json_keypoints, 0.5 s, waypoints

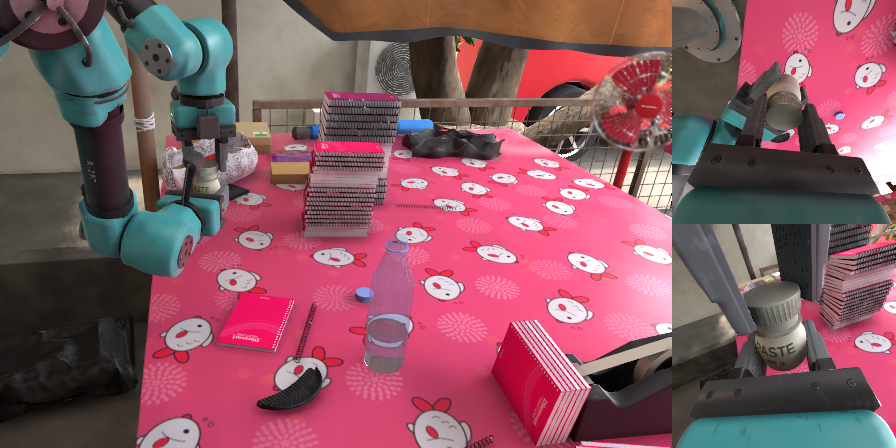R 588 124 163, 50 87 0, 87 -50 0, 45. L 584 117 225, 0 1 -100, 100 6 0, 41. Camera 470 -771 550, 33 83 -44, 94 -35 5
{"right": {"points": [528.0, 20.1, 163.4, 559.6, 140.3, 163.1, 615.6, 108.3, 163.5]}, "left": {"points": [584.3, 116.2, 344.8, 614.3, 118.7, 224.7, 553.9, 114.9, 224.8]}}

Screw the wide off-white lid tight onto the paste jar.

{"right": {"points": [528.0, 20.1, 163.5, 563.9, 137.8, 163.3, 611.2, 110.7, 163.6]}, "left": {"points": [583.4, 116.4, 341.1, 608.9, 118.3, 221.1, 557.8, 115.7, 221.1]}}
